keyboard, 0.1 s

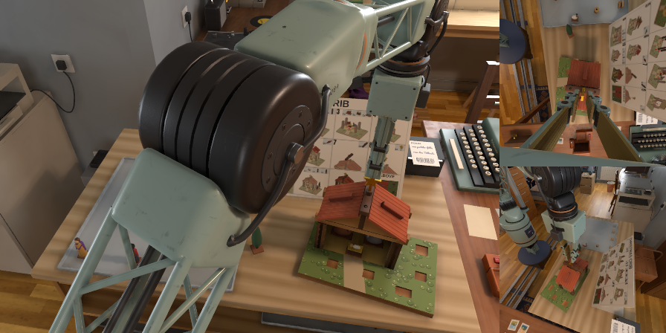R 263 594 658, 1 100 0, 36 0 93, 19. Base. Camera 888, -1 67 74, 100 2 0

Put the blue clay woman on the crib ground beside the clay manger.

> a10 r7 s2 q1 z20
